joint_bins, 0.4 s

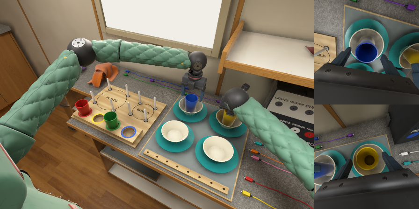R joints 99 61 -96 112 -115 68 -123, 841 -333 130, 59 0 -81, 0 -100 0, 88. L joints 107 11 -105 78 -72 82 -115, 847 -127 132, 0 0 -100, 0 -100 0, 88. Torso joints 509. Base. Camera 137 -334 765, 62 37 -69, 49 -87 -3

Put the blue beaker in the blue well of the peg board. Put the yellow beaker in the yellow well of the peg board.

122 124 127 121 123 122 128 204 123 128 126 130 124 124 130 204 128 128 128 128
